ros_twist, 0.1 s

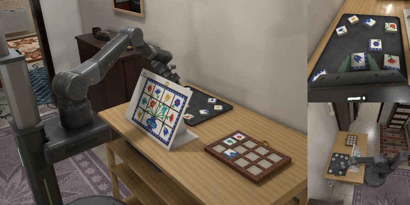R 761 101 58, 21 -68 -71, -96 -28 -2, 49. Base. Camera -316 -1230 854, 49 75 -45, 82 -57 -6

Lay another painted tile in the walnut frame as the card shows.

twist: {linear: {x: 0.113, y: -0.164, z: 0.120}, angular: {x: -0.08, y: -0.41, z: 0.06}}
gripper: {position: 0.039}
cmd_vel: {linear: {x: 0.000, y: 0.000}, angular: {z: 0.00}}
